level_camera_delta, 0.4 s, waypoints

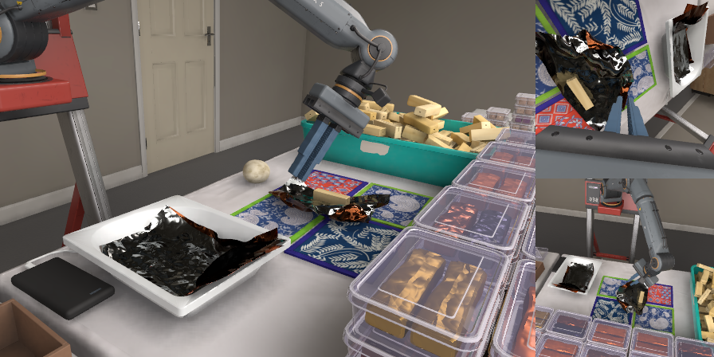R 74 272 792, -49 85 -20, -79 -53 -32, 12. Camera 352, 1 34 94, 100 -4 0

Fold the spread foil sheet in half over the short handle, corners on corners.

R520491476510514471488
